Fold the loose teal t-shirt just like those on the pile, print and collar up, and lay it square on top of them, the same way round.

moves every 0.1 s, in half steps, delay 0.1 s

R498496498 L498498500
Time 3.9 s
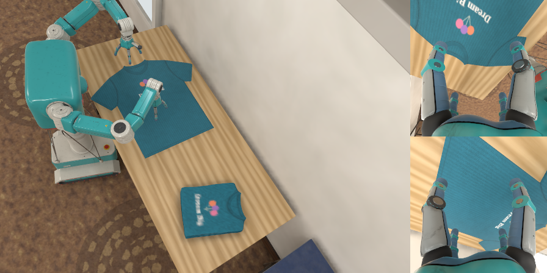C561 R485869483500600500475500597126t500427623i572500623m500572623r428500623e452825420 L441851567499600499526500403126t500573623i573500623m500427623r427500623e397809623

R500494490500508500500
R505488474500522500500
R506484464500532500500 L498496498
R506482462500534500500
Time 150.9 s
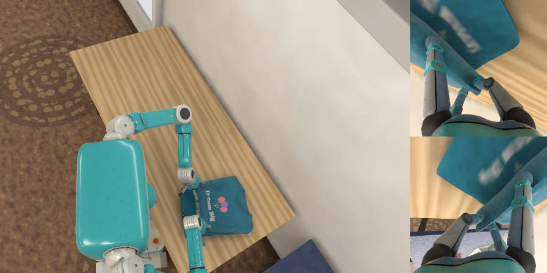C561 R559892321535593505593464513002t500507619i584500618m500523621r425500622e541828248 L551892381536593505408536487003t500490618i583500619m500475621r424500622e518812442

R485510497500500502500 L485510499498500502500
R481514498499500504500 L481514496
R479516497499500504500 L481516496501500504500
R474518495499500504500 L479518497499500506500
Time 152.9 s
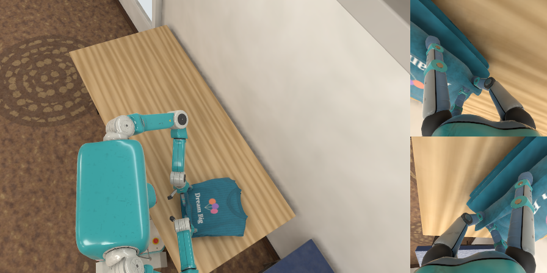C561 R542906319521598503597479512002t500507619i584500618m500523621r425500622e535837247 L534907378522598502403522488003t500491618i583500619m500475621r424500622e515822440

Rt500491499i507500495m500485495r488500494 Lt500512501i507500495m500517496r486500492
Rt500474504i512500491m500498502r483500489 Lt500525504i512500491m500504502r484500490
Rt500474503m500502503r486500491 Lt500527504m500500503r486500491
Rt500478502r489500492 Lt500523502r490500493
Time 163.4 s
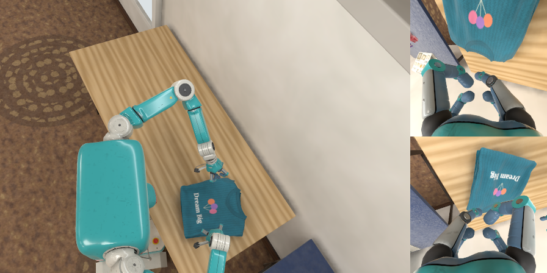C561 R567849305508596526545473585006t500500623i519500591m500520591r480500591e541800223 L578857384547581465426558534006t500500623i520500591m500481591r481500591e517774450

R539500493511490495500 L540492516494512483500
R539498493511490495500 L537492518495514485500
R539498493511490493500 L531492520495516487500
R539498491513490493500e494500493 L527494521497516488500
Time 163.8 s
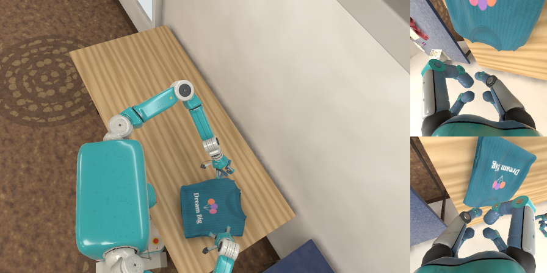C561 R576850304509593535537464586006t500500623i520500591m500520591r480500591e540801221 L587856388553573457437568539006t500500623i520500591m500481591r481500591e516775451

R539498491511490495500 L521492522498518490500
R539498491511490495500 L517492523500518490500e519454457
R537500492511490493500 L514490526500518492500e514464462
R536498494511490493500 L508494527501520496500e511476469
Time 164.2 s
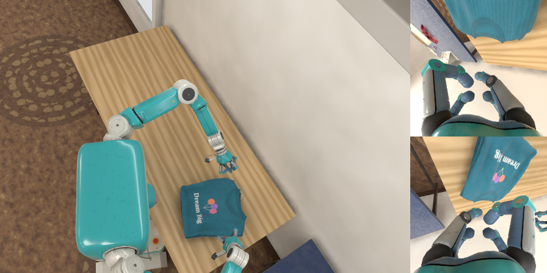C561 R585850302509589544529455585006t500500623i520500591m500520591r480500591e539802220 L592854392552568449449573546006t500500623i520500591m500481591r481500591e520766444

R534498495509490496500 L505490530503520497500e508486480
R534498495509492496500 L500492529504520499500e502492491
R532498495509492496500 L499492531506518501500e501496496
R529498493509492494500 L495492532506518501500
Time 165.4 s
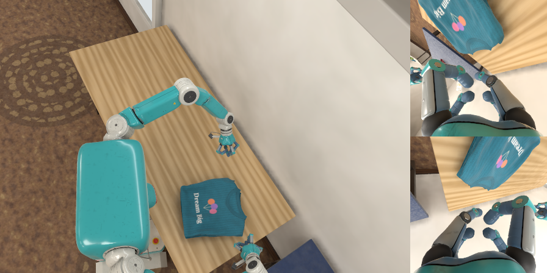C561 R604850300507579561510439578006t500500623i520500591m500520591r480500591e541808226 L589850413526578443469563572006t500500623i520500591m500481591r481500591e520761441

hold
L498496498
hold
hold
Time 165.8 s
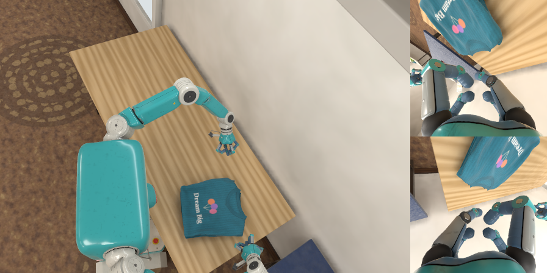C561 R605850299507579561510438578006t500500623i520500591m500520591r480500591e541808226 L588850414525578443469562572006t500500623i520500591m500481591r481500591e520761441

hold
L498496498
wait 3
R498500500 L500500498
R498508500e499518504 L500506498e500512502
R498518500e497538505 L498518498e499524504
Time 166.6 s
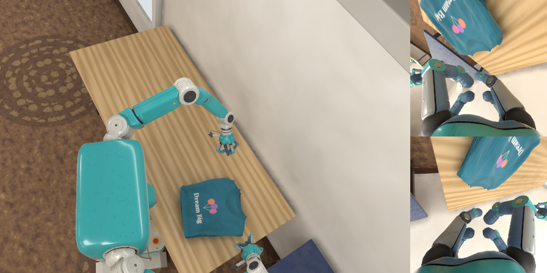C561 R605850299507579561510438578006t500500623i520500591m500520591r480500591e541808226 L588850414525578443469562572006t500500623i520500591m500481591r481500591e520761441

R498528498e497550505 L496528501e497534505
R498536500e497556505 L498536500e499542504
R498544500e497558507 L500542500e501548504
R498550498e497558507 L498550500e501552506
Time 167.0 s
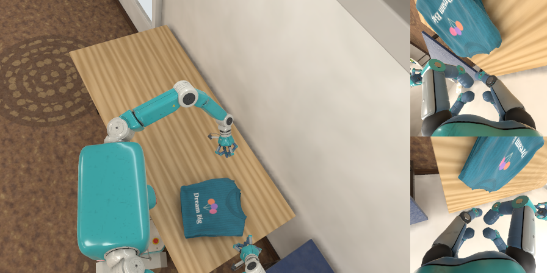C561 R605857300507579561510438578006t500500623i520500591m500520591r480500591e541819227 L588857414525578443469562572006t500500623i520500591m500481591r481500591e520768442

R498542500e499552504 L498544500e501546504
R498538500e499548504 L498538500e500542502
R498532498e500544502 L498532498e500538502
R498534498e500546502 L498534498e500540502
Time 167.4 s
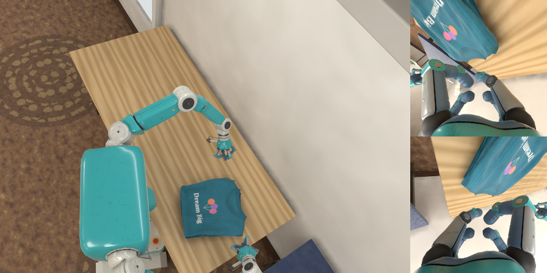C561 R605868300507579561510438578006t500500623i520500591m500520591r480500591e540830228 L588867414525578443469562572006t500500623i520500591m500481591r481500591e520779443

R498538500e500548502 L498538498e500542502
R498540500e501550504 L498540500e501544504
R498538500e501548504 L498536500e501542504
R498534500e500544502 L498534500e500540502
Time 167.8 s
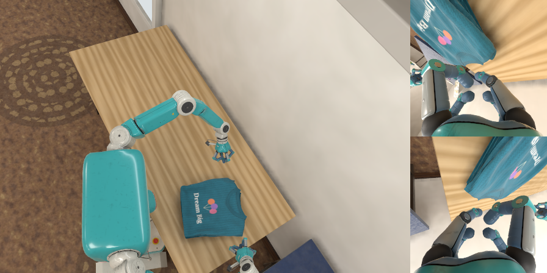C561 R605877299507579561510438578006t500500623i520500591m500520591r480500591e540841228 L588876414525578443469562572006t500500623i520500591m500481591r481500591e520788443

R498536500e500546502 L498536498e500540502
R498540498e500548502 L498538500e500542502
R498540500e500548502 L498538500e501542504
R498536500e500546502 L498538500e501542504
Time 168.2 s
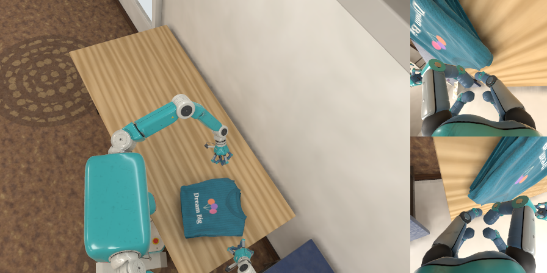C561 R605886299507579561510439578006t500500623i520500591m500520591r480500591e540851229 L588885414525578443469562572006t500500623i520500591m500481591r481500591e520797444

R498534500e500544502 L498536498e502540502
R498534498e500544502 L498534498e502538502
R498534498e500544502 L500534500e501538504
R498534500e500542502 L500532500e501538504
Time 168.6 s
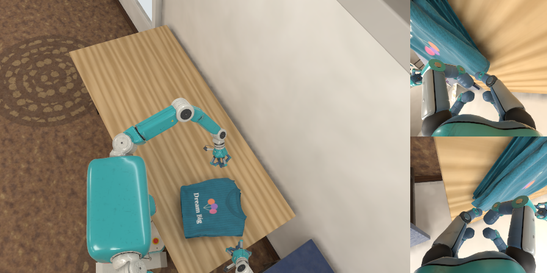C561 R605895299507579561510438578006t500500623i520500591m500520591r480500591e540861229 L588894414525578443469562572006t500500623i520500591m500481591r481500591e520805445

R498532500e502542502 L498532500e500536502
R498532498e502546502 L498530500e500534502
R500526498e502544502 L498526500e500532502
R498518500e504536501 L498518498e500524502
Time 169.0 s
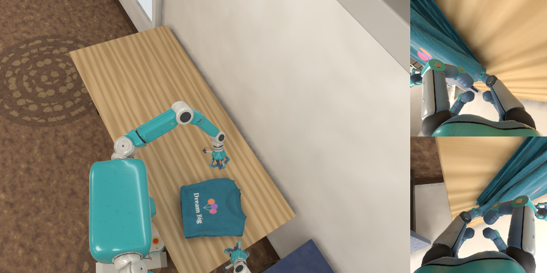C561 R605902299507579561510439578006t500500623i520500591m500520591r480500591e540871229 L588902414525578443469562572006t500500623i520500591m500481591r481500591e520813445

R498506500e503522503 L498508498
hold
R498498500
hold
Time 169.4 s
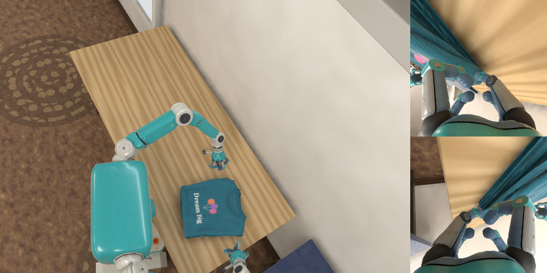C561 R605905299507579561510438578006t500500623i520500591m500520591r480500591e540876229 L588904414525578443469562572006t500500623i520500591m500481591r481500591e520816446

hold
hold
R495498503 L496504499
R492500508 L493510497498502498500
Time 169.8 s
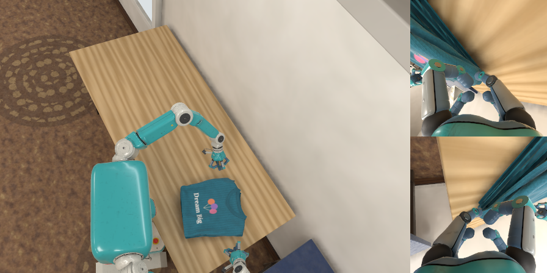C561 R605905299507579561510438578006t500500623i520500591m500520591r480500591e540876229 L588905414525578443469562572006t500500623i520500591m500481591r481500591e520816446

R490500510502500500500 L495514495
R488500511 L494516493496500499500
R488502511504500499500 L494516491495498497500
R489502513 L494514491495498497500
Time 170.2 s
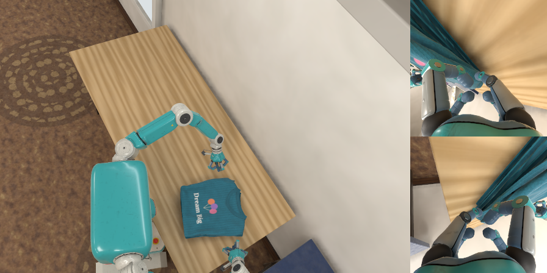C561 R603906301507578562510438578006t500500623i520500591m500520591r480500591e540877229 L587908412525577441470564571006t500500623i520500591m500481591r481500591e521819447

R489500513504500501500 L493514487496500499500
R491500514 L495514485496500499500
R491500516504500499500 L494512483495500497500
R490500519504500499500 L494510481e505510497
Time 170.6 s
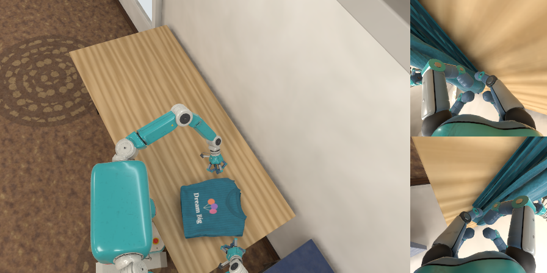C561 R601907305507577564510436576006t500500623i520500591m500520591r480500591e539879230 L587912410526575439471566569006t500500623i520500591m500481591r481500591e521822448

R490500519504500499500 L495506479496500499500e507506492
R491500516504500499500 L496504474495500497500e505506495
R494500518 L497502476e505504495
R496498519 L497498478498500498500
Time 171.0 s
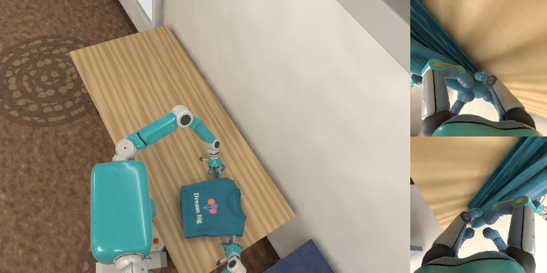C561 R599907309507575566510433574006t500500623i519500591m500520591r480500591e538881231 L586914405528572437472569567006t500500623i520500591m500481591r481500591e522824448

R496496517 L500494480
R496498517 L500492482
R495498515 L500488482
R497496513 L500488484
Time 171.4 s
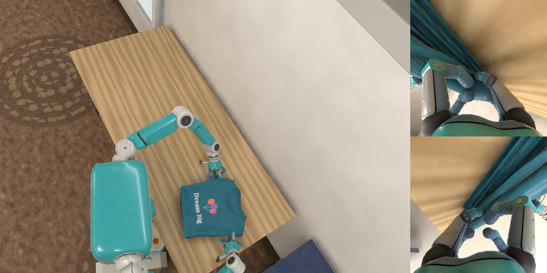C561 R599907313508574566510433574006t500500623i520500591m500520591r480500591e539881233 L586914401528571436472570566006t500500623i520500591m500481591r481500591e522824446

R496496511 L501486487
R498498511 L500486490
L499490494
hold
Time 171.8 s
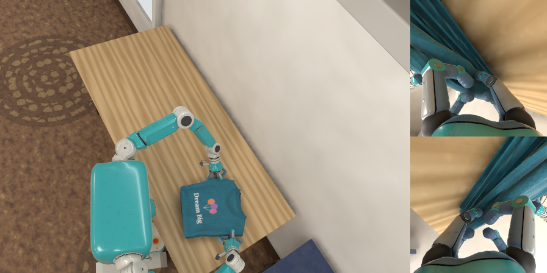C561 R598907315508575566509433574006t500500623i519500591m500520591r480500591e540882235 L587912398528571436472570566006t500500623i520500591m500481591r481500591e523822445

hold
Lt500501500
R496496501
R497496503 L499494496
R497496505 L499490494502500502500
R498496509498500500500 L499488494t500499500
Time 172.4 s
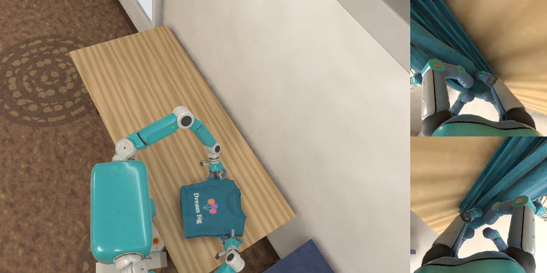C561 R598907316508575566510433574006t500500623i520500591m500520591r480500591e540882235 L587911397528571436472570566007t500501623i520500591m500481591r481500591e523822445

R498496509 L498488492
R496496509 L498488490502502502500
R496498511 L499488488
R496496511498500500500 L501488487502500502500t500498499
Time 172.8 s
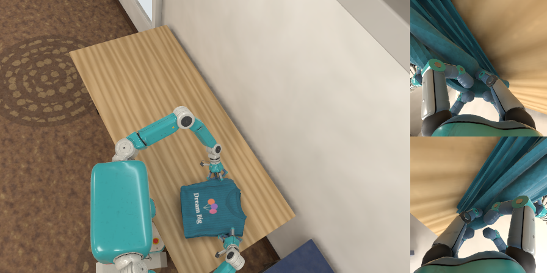C561 R598907318507575566510434575006t500500623i520500591m500520591r480500591e541882236 L587909396527573437472569567007t500501624i520500591m500481591r481500591e523819443

R496496511 L499490488502498502500
R496496511 L499492486504500501500
R497496513500500498500t500499501 L500494484
R497496513498500498500 L502494481
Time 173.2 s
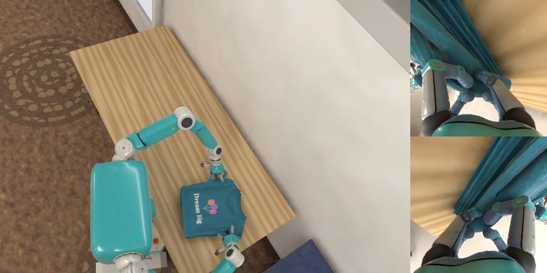C561 R597907320507576565510435575005t500500623i519500591m500520591r480500591e542881238 L587907394526575439471567569006t500500623i520500591m500481591r481500591e524816440

R496498511 L500496484502500500500
R498498509 L501496485
R498496509 L501496485502500502500
R498496509 L499498488
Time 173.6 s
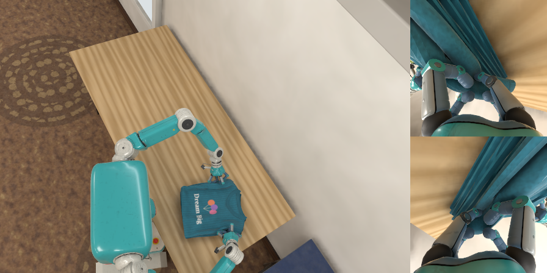C561 R597907323508576564510436576006t500500623i519500591m500520591r480500591e543881239 L588907390526575440471566570004t500498622i520500591m500481591r481500591e525815437

R497498507 L500498490
Lt500502501
hold
hold
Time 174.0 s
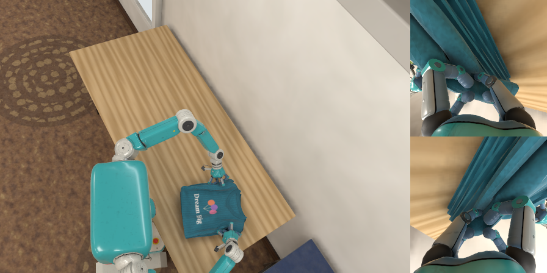C561 R597907324508577564510436576006t500500623i519500591m500520591r480500591e543881240 L588907388526576440470565570004t500498622i520500591m500481591r481500591e526815436

R498498500498500500500
Lt500503501
hold
R500498498 L498500502t500503502
R498500492 L497500507
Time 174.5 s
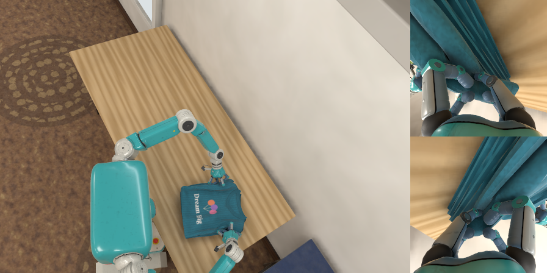C561 R597907324507577563510436576006t500500623i519500591m500520591r480500591e543881240 L588907388526576440470565570005t500499622i520500591m500481591r481500591e526815436

R499500486 L494500512
R498500484t500500499 L493500516t500504502
R500500482 L494502520
R500500480 L494502520t500505503
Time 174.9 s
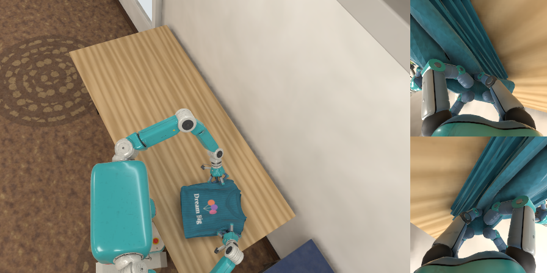C561 R597907322507577563510436576006t500500623i519500591m500520591r480500591e542881239 L587907390526576440471565570004t500498622i520500591m500481591r481500591e525815437

R499500478t500500501 L493500522
R499498476 L493498522
R500498473 L495498522t500499499
R500500473 L493498524t500497498
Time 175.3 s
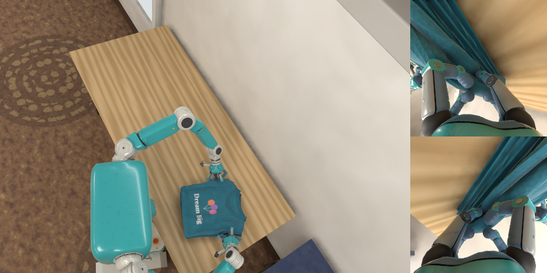C561 R597908317507577563510436576006t500500623i519500591m500520591r480500591e541881235 L586908395526576440470565570009t500503625i520500591m500481591r481500591e524815440

R501500475 L493498524
R501498475 L493498524
R501498477 L495498524
R503498479 L499498523
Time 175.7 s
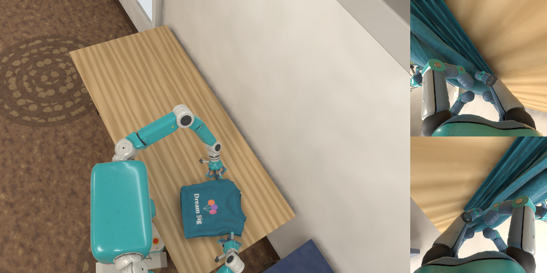C561 R597908311507577563510436576006t500500624i519500591m500520591r480500591e539881232 L585908401526576440470565570006t500500623i520500591m500481591r481500591e522816443

R505496478 L499498523
R506496480 L500496520
R505496485 L502496516
R503496487 L501496514
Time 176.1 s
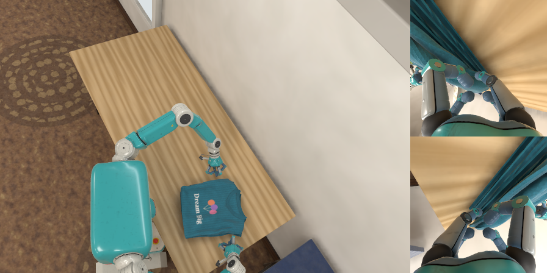C561 R599908307507577563510436576006t500500624i519500591m500520591r480500591e538880230 L585908406526576440470565570006t500500623i520500591m500481591r481500591e521816445

R504496489 L500496510
hold
hold
hold
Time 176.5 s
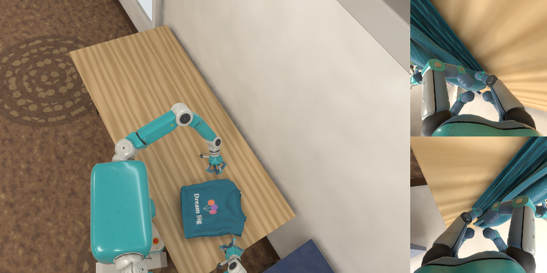C561 R600908304507577563510436576006t500500624i519500591m500520591r480500591e538880229 L585908408525576440470565570006t500500623i520500591m500481591r481500591e521816446

R498494500 L498494500
R498486500e498492500 L498486500e500490498
R498474500e498482502 L498474500e498480498
R498464500e497472505 L500462498e498470500
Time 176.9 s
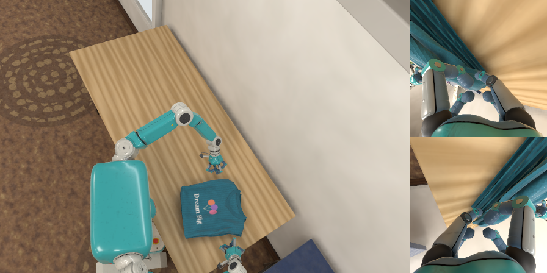C561 R600906305507577563510436576006t500500624i519500591m500520591r480500591e538879229 L585906408526576440470565570006t500500623i520500591m500481591r481500591e520815446

R498456500e497464505 L498456498e496464501
R498448500e499460504 L498448500e496456499
R498450498e498462502 L498450500e496458499
R498456498e498464502 L500456498e496464501
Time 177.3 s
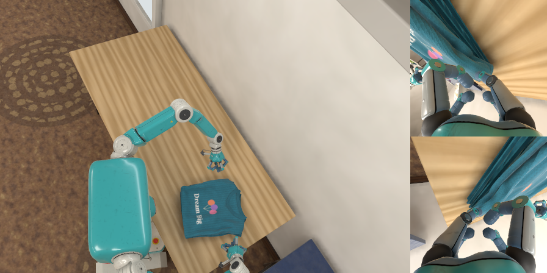C561 R600896305507577563510436576006t500500624i519500591m500520591r480500591e538871230 L585896408526576440471565570006t500500623i520500591m500481591r481500591e519807445

R498458500e497464503 L500460498e498464500
R498458500e497462503 L498458500e498462500
R498456500e498460502 L498456500e498460500
R498460500e497462503 L498460500e498464500
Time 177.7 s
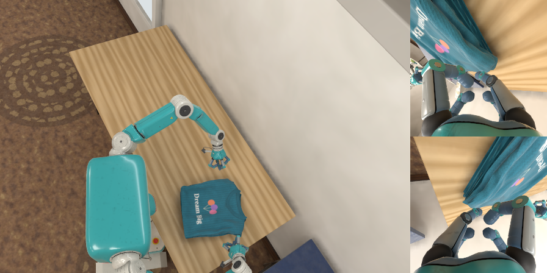C561 R600887305507577563510436576006t500500624i519500591m500520591r480500591e537863231 L585887408526576440471565570006t500500623i520500591m500481591r481500591e519799445

R498460500e497462503 L498460500e500464500
R500456498e498460500 L498456500e498460500
R498458498e498462500 L498458498e498462500
R498458498e498464502 L498458498e500462500
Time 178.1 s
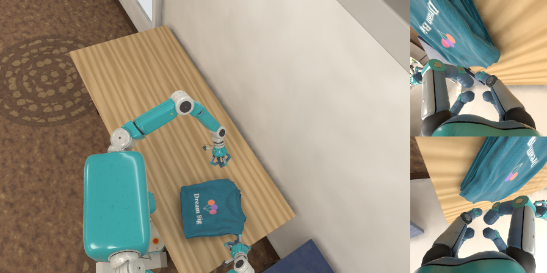C561 R600878305507577563510436576006t500500624i519500591m500520591r480500591e537854232 L585878408526576440470565570006t500500623i520500591m500481591r481500591e518790445

R498460500e498464502 L498458498e500462500
R498460500e498462502 L498460500e498464500
R498458500e498462502 L498458500e498462500
R498456498e498462502 L498458500e500462500
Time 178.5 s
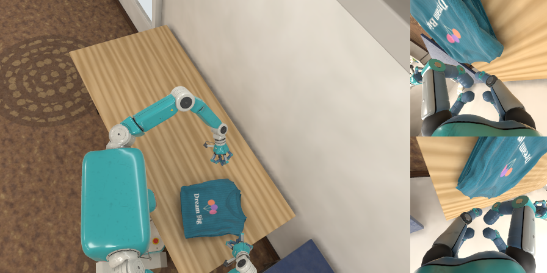C561 R600870305507577563510436576006t500500624i519500591m500520591r480500591e537846232 L585870408526576440470565570006t500500623i520500591m500481591r481500591e518782445

R498456498e498462502 L500458498e500462500
R498458500e498462502 L500458498e498462502
R498462500e498464502 L498460500e498464502
R498470500e497468503 L498468502e500470502
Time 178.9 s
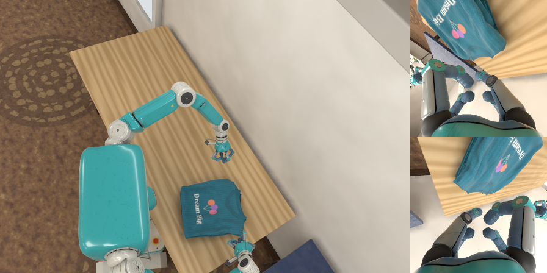C561 R600861304507577563510436576006t500500624i519500591m500520591r480500591e537837233 L585861408525576440471565570006t500500623i520500591m500481591r481500591e518773445

R498480500e497480505 L498480500e502482502
Le500494502
hold
hold
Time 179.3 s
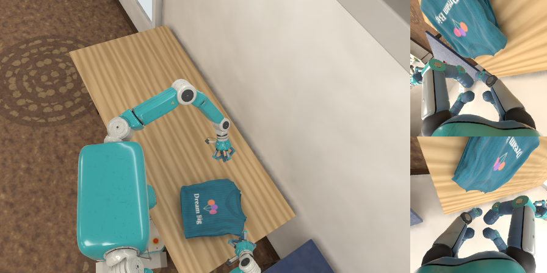C561 R600858305507577563510436576006t500500624i519500591m500520591r480500591e536832233 L585858408525576440470565570006t500500623i520500591m500481591r481500591e518769446

hold
hold
Rt500499500i500500501m500500501r500500501
Rt500487504i504500511m500503511r497500511
Rt500465508i519500528m500519528r481500528
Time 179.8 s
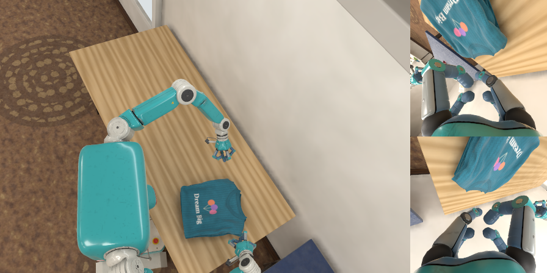C561 R600858305507577563510436576006t500500624i520500591m500520591r480500591e536832233 L585858408525576440470565570006t500500623i520500591m500481591r481500591e518769446

Rt500442503i541500531m500541531r459500531
Rt500446497i548500520m500548520r452500520
hold
Rt500482494
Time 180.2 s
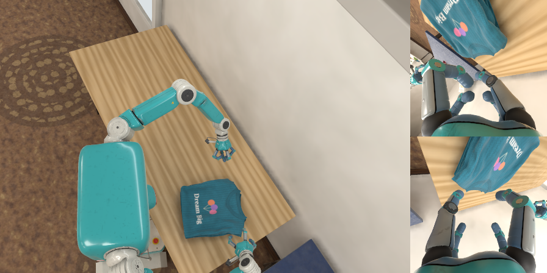C561 R600858305507577563510436576095t500447630i555500625m500555624r445500624e536832233 L585858408525576440470565570006t500500623i520500591m500481591r481500591e518769446

Rt500491496i505500499m500506499r494500499
hold
R496496501
R484494512496504501500
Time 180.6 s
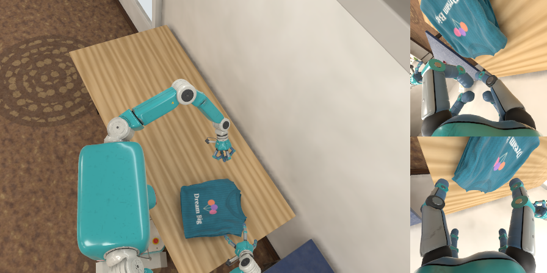C561 R600858305507577563510436576126t500428623i572500624m500573623r427500623e536832233 L585858408525576440470565570006t500500623i520500591m500481591r481500591e518769446

R472490521491508504500
R463488527487510505500
R460486531487510505500
R455486537485512507500
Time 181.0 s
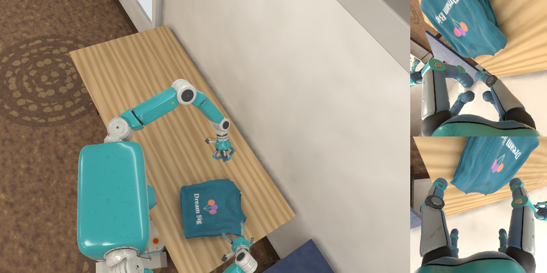C561 R595857308509581558515441580126t500428623i572500623m500573623r427500623e536832233 L585858408525576440470565570006t500500623i520500591m500481591r481500591e518769446

R451484540483512508500
R448484542481514508500
R443484546479514509500
R441482548479516509500
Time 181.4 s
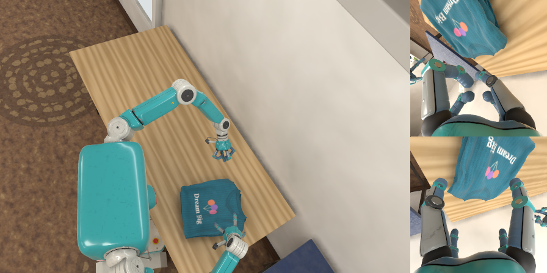C561 R585855317509588546526453584126t500428623i572500623m500573623r427500623e539831237 L585858408525576440470565570006t500500623i520500591m500481591r481500591e518769446

R441482548477516509500
R441482548477516509500
R441482548479516509500e529474557
R441484548479516509500e533456554
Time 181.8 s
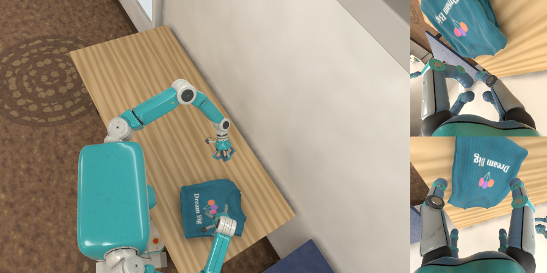C561 R572852327508595530539470587126t500428623i572500623m500573623r427500623e545828248 L585858408525576440470565570006t500500623i520500591m500481591r481500591e518769446

R444484545479516509500e533446554
R446484543481514508500e531438555
R449486538481512508500e524440554
R454488535483512508500e518448551
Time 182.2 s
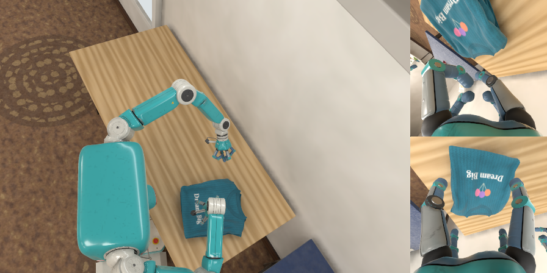C561 R560849337505599514551486585126t500428623i572500623m500573623r427500623e552817260 L585858408525576440470565570006t500500623i520500591m500481591r481500591e518769446

R458488532485512507500e511456551
R463488529489510507500e508460545
R472490523491508504500e505464534
R484494512e502480520
